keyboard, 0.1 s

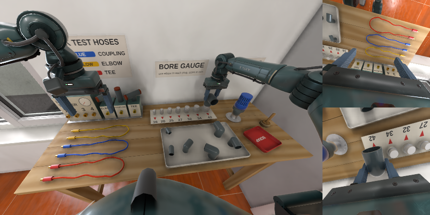R 284 370 506, -1 100 1, -99 0 -11, 46. L -224 235 256, 0 100 0, -99 0 -11, 110. Base. Camera 482, 0 66 75, 100 0 0

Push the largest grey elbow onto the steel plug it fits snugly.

R> d1 f3 w1 x13
